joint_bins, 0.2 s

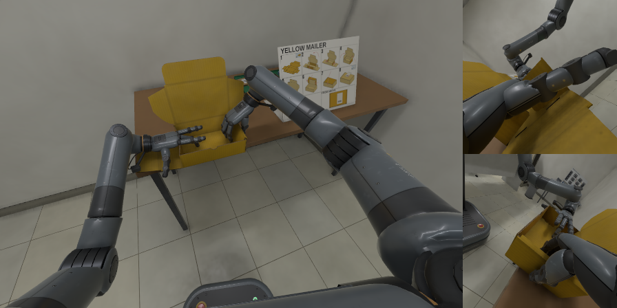R joints 64 31 -43 59 97 -87 -72, 645 -95 778, 0 0 -100, -25 97 0, 27, tips 20 31 126, 26 75 126, 6 74 125, -15 71 121. L joints 24 14 3 86 81 -81 -71, 608 104 745, 20 -54 -82, -11 82 -56, 96, tips 123 0 32, 34 -146 92, 6 -89 130, -22 -148 93. Torso joints 507. Base. Head -7 49. Camera 125 -10 1259, 66 -8 -75, -12 -99 0

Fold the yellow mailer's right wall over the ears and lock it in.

127 129 128 129 128 127 127 32 128 128 128 128 128 128 128 128 128 128 128 128 128 128 127 128 127 129 128 229 128 128 128 128 128 128 128 128 128 128 128 128 128 128 128 128 128 128
